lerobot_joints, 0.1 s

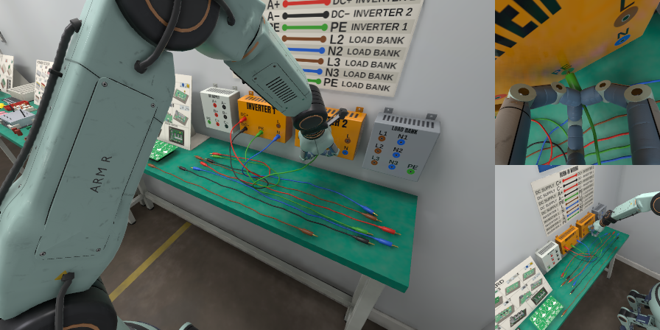R joints 13 22 101 -132 -14 -85, 614 -109 123, 62 1 -79, -69 -48 -54, 1, tips 0 -3 129, 7 7 130, -12 3 134. Torso joints 189. Camera -2 -275 519, 66 48 -58, 55 -84 -6
{"j1.pos": 13.1, "j2.pos": 22.2, "j3.pos": 100.8, "j4.pos": -131.9, "j5.pos": -13.8, "j6.pos": -84.6, "grip.pos": 0, "thumb_x.pos": 0.0, "thumb_y.pos": -3.1, "thumb_z.pos": 129.1, "index_x.pos": 6.7, "index_y.pos": 7.2, "index_z.pos": 130.4, "middle_x.pos": -11.6, "middle_y.pos": 3.0, "middle_z.pos": 134.4, "t1.pos": 189.0}

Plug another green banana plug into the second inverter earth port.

{"j1.pos": 12.7, "j2.pos": 23.6, "j3.pos": 98.4, "j4.pos": -134.8, "j5.pos": -14.0, "j6.pos": -81.4, "grip.pos": 1, "thumb_x.pos": 0.0, "thumb_y.pos": 4.4, "thumb_z.pos": 122.9, "index_x.pos": -9.9, "index_y.pos": -5.5, "index_z.pos": 117.9, "middle_x.pos": 9.2, "middle_y.pos": -5.9, "middle_z.pos": 116.8, "t1.pos": 189.0}
